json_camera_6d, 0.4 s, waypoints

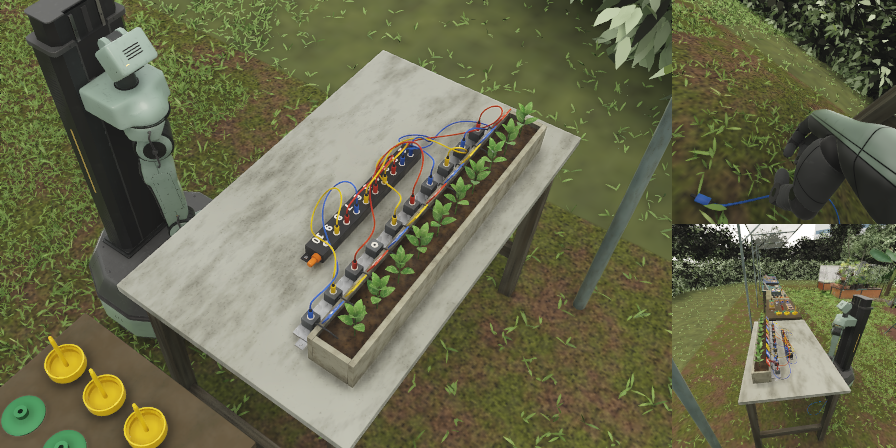R -173 -13 2750, -9 59 80, 52 -66 54, 10, tips 22 35 129, 24 78 130, 8 52 89, -13 48 80. Base. Camera 2270, 0 -63 -77
{"arm": {"position": [-0.173, -0.013, 2.750], "rotation": [-0.848, -0.468, 0.249, 0.523, -0.659, 0.541], "gripper": 0.010, "thumb": [0.022, 0.035, 0.129], "index": [0.024, 0.078, 0.130], "middle": [0.008, 0.052, 0.089], "ring": [-0.013, 0.048, 0.080]}, "base": [0.000, 0.000, 0.000]}

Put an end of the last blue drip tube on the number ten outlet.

{"arm": {"position": [-0.153, 0.113, 2.787], "rotation": [-0.823, -0.552, 0.136, 0.528, -0.656, 0.539], "gripper": 0.011, "thumb": [0.022, 0.036, 0.129], "index": [0.024, 0.078, 0.130], "middle": [0.008, 0.052, 0.090], "ring": [-0.013, 0.048, 0.080]}, "base": [0.000, 0.000, 0.000]}
